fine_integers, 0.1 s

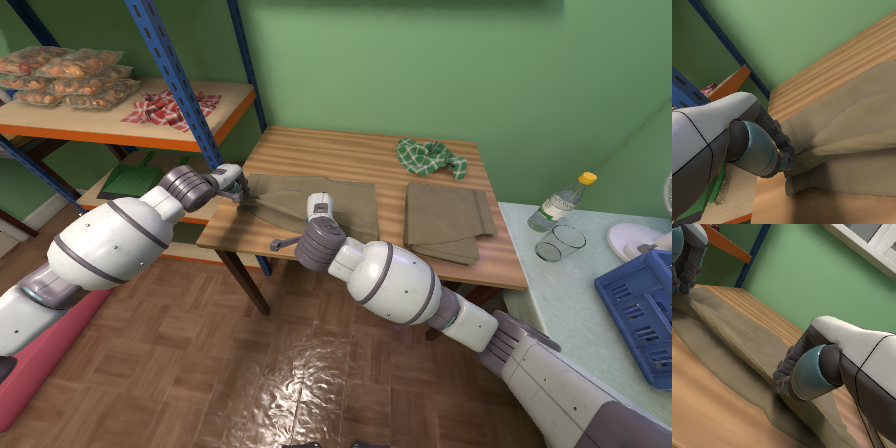R 667 47 827, 38 -1 -93, 92 -4 38, 0, tips 20 49 154, 31 65 156, 5 60 153. L 784 312 820, 26 -1 -96, -96 4 -26, 0, tips 23 -48 154, 31 -67 156, 5 -60 153. Base. Head 0 52. Camera 211 0 1386, 62 0 -78, 0 -100 0
66707,4716,82693,20493,19675,3970,0,2029,4945,15394,3092,6545,15580,529,5987,15325,78412,31234,82047,-20406,21186,-2803,0,2337,-4840,15440,3135,-6737,15596,504,-5986,15322,0,0,0,5,9015

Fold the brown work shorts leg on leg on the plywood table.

66711,4673,82690,20415,19627,3993,0,2621,8856,13549,2786,3665,14187,675,5035,14769,78397,31245,82032,-20357,21136,-2878,0,2604,-8838,13567,2810,-4000,14333,659,-5028,14791,-4,17,0,-3,9014
